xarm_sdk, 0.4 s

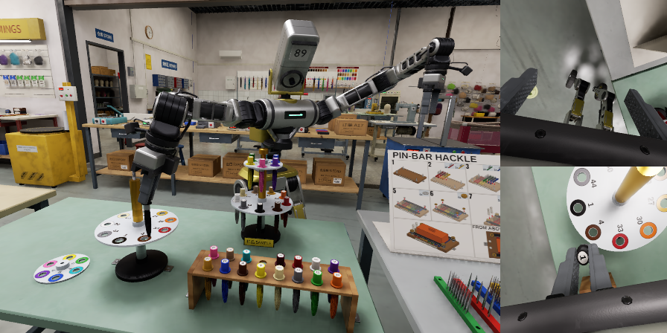R 361 -662 249, -22 -25 -94, -75 66 0, 14. L 489 290 440, 0 0 -100, 23 -97 0, 110. Base. Camera 966 -772 477, -81 52 -26, 54 84 2
right.set_servo_cartesian([360.8, -661.7, 249.5, -179.9, -19.7, -131.3])
right.set_gripper_position(104)
left.set_servo_cartesian([489.4, 290.3, 439.9, -180.0, -0.3, 13.3])
left.set_gripper_position(850)
base.move(0.0, 0.0, 0.0)

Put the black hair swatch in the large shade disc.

right.set_servo_cartesian([322.9, -710.9, 249.2, -179.8, -19.9, -131.4])
right.set_gripper_position(97)
left.set_servo_cartesian([489.5, 290.3, 439.9, -179.9, -0.3, 13.3])
base.move(-0.2, 0.0, 0.0)
